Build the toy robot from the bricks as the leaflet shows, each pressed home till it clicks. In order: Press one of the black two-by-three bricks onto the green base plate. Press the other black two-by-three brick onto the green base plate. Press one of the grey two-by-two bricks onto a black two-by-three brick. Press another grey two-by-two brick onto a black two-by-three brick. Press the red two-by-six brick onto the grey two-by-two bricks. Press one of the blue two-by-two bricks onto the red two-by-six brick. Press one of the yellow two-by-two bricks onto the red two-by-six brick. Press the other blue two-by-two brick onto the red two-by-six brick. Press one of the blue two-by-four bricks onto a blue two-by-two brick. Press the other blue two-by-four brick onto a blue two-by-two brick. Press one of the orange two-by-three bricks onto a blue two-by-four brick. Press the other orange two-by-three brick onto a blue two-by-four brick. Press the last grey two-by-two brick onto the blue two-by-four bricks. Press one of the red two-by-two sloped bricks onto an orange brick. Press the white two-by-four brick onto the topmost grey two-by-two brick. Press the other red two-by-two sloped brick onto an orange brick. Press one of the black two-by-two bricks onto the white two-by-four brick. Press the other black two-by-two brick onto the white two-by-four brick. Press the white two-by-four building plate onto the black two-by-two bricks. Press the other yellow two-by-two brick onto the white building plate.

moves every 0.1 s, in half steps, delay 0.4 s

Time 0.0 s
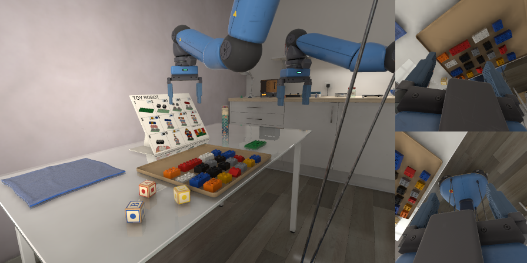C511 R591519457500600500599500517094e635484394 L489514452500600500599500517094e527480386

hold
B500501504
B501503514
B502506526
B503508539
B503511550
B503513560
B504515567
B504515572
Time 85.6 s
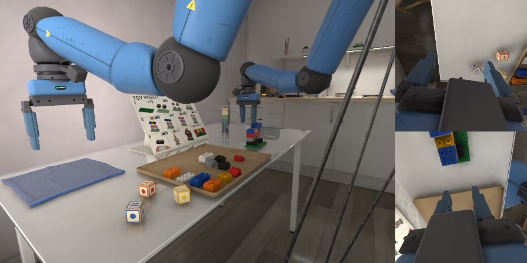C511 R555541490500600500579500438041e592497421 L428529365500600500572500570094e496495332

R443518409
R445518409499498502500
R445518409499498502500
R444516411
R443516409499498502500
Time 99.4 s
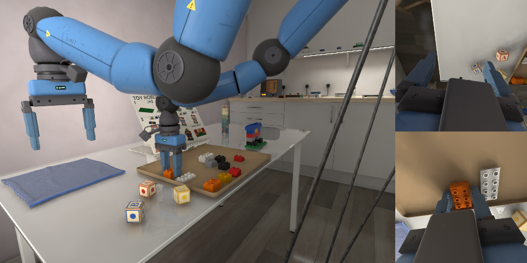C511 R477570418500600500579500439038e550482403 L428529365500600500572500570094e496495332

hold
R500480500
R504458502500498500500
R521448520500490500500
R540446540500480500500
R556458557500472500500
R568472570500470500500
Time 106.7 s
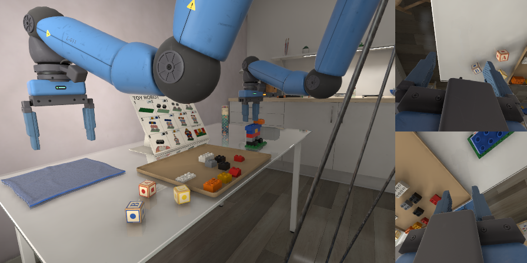C511 R555538479500600500594500535041e595501411 L428529365500600500572500570094e496495332

R450522408499530502500
R452520409499530502500
R452520409499532502500
R450522408499532502500
R450522408499530502500
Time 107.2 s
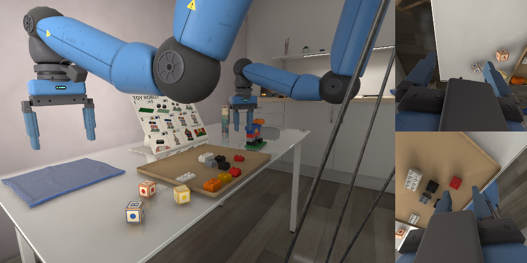C511 R541544453501600500600499507041e599503399 L428529365500600500572500570094e496495332

R450522408497530501500
R450520408497530501500
R450520408500530500500
R449522405500530500500
R450522408499530502500
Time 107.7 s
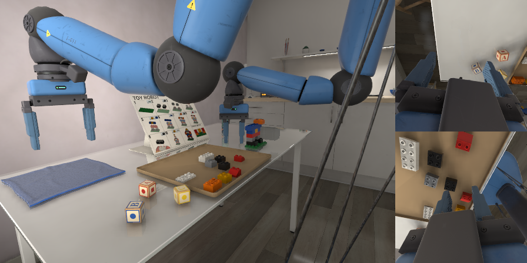C511 R529549431500600501598500480041e600503395 L428529365500600500572500570094e496495332

R452524413499530502500
R458528423499528502500
R469532446499520502500
R481532470497510501500
R493520487497504501500
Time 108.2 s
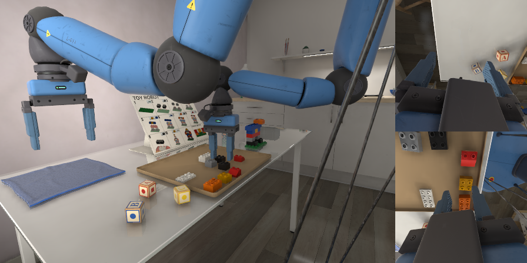C511 R515555403501600501587500451041e593502392 L428529365500600500572500570094e496495332

R497506496499502502500
hold
hold
hold
R500512500
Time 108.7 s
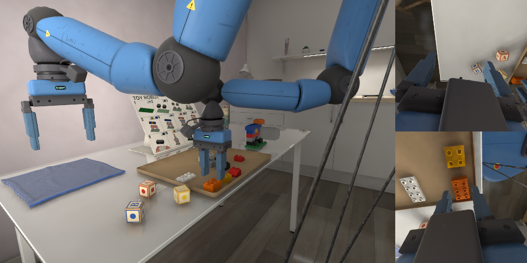C511 R509562392500600500580500440041e589502391 L428529365500600500572500570094e496495332

R502526501
R502528501
R500522500
hold
R501502498
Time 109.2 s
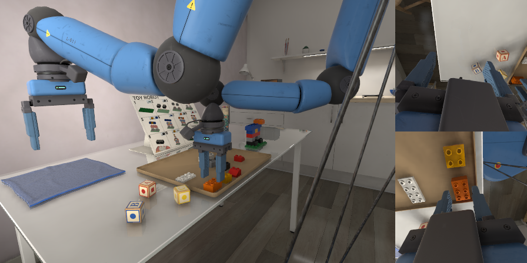C511 R509565392500600500580500440041e589502391 L428529365500600500572500570094e496495332

hold
hold
R500500500500500500460
hold
hold
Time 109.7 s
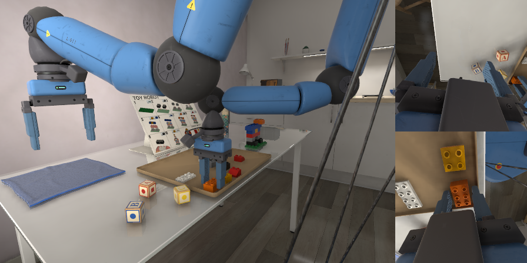C511 R509568392500600500580500440041e589502391 L428529365500600500572500570094e496495332

hold
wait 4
R500478500
R502458505500498500500
R513446527500486500500
R526444551500474500500
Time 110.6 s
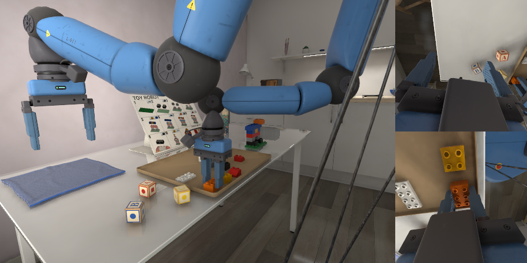C511 R509568392500600500580500440030e589502391 L428529365500600500572500570094e496495332

R536456574501468498500
R544468590501464498500
R546476595501464498500
R546478595501464498500
R546478595501464498500
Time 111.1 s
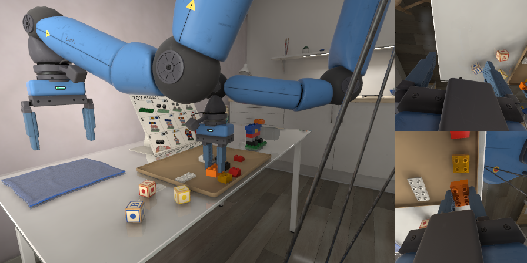C511 R512557398499600500585501448030e592502392 L428529365500600500572500570094e496495332

R548476596500464500500
R548476596502464501500
R546478595503462499500
R545478597503462499500
R547476598501464498500
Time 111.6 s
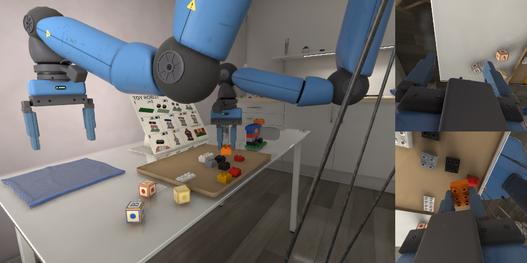C511 R524550423500600499598500480030e598503395 L428529365500600500572500570094e496495332

R547476598501464498500
R545476597501464498500
R546476595503464499500
R548476596503464499500
R547476598501464498500
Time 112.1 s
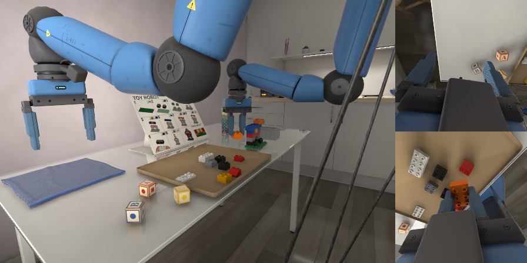C511 R537543449499600499599501514030e597503400 L428529365500600500572500570094e496495332

R545478597501462498500
R545480597500462500500
R546482595500464500500
R545488592503466499500
R542496586503468499500
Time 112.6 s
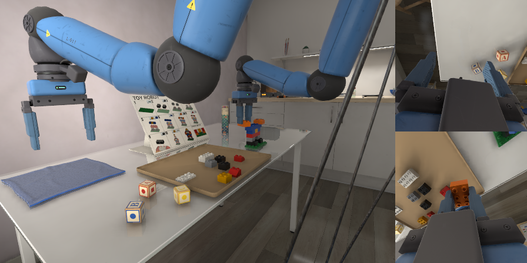C511 R551536478500600500587500550030e593499415 L428529365500600500572500570094e496495332

R531510563502478501500
R518520536500486500500
R508514515
R502504505
hold
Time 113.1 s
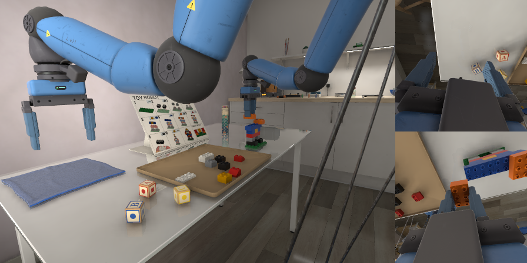C511 R563534503500600499566501575030e592493431 L428529365500600500572500570094e496495332

hold
hold
hold
R501512498
R501524498
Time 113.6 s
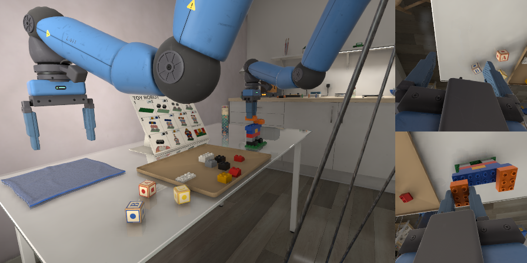C511 R564536506500600499563500578030e592492433 L428529365500600500572500570094e496495332

R500526500502498501500
R500522500
R500518500
R500514500
R500512500
